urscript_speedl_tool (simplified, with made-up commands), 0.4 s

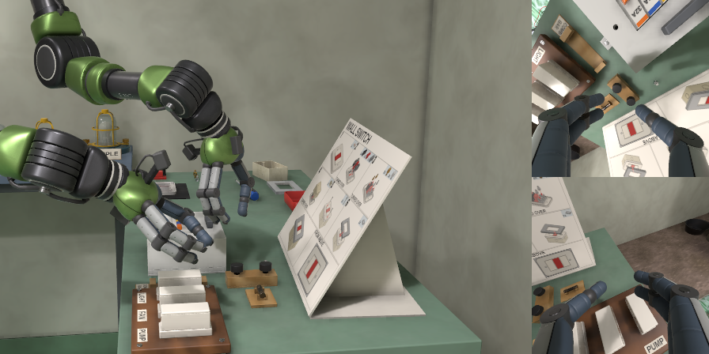R -94 325 987, 80 57 -16, -20 0 -98, 37, tips 0 -28 145, 12 27 146, -12 26 146. L -56 337 1211, 16 98 -13, 61 1 79, 42, tips 0 29 145, 12 -30 146, -12 -30 146. Base. Camera 468, 0 22 98, 100 -2 0

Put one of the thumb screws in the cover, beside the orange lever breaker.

right: speedl(in_tool([0.000, 0.001, 0.001, 0.00, 0.00, 0.00]), a=5)
right: rq_move(179)
right: set_thumb([0.000, 0.000, 0.000])
right: set_index([0.000, 0.000, 0.000])
right: set_middle([0.000, 0.000, 0.000])
left: speedl(in_tool([0.008, -0.005, 0.135, -0.05, -0.04, -0.17]), a=5)
left: rq_move(204)
left: set_thumb([0.000, -0.011, -0.002])
left: set_index([0.000, 0.010, -0.001])
left: set_middle([0.000, 0.010, -0.001])
set_base([0.000, 0.000, 0.000])
